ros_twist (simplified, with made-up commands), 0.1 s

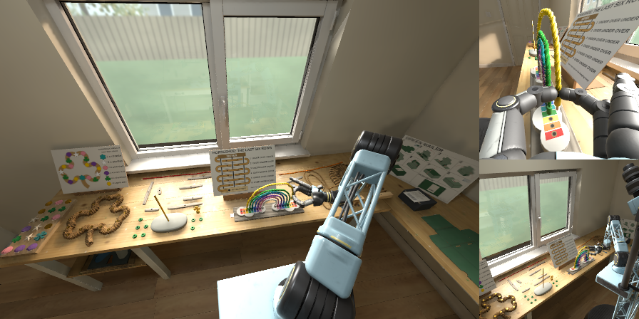R 553 -239 117, 34 93 -11, 94 -34 1, 2, tips 0 -15 159, 30 108 170, 0 10 161, -30 100 174. Base. Camera 23 187 906, 75 -14 -65, -19 -98 0

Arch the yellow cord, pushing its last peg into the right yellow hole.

twist: {linear: {x: -0.019, y: 0.007, z: -0.040}, angular: {x: 0.10, y: -0.02, z: -0.08}}
gripper: {position: 0.000}
thumb: {thumb_x: 0.000, thumb_y: 0.000, thumb_z: 0.000}
index: {index_x: 0.000, index_y: 0.000, index_z: 0.000}
middle: {middle_x: 0.000, middle_y: 0.000, middle_z: 0.000}
ring: {ring_x: 0.000, ring_y: 0.000, ring_z: 0.000}
cmd_vel: {linear: {x: 0.000, y: 0.000}, angular: {z: 0.00}}
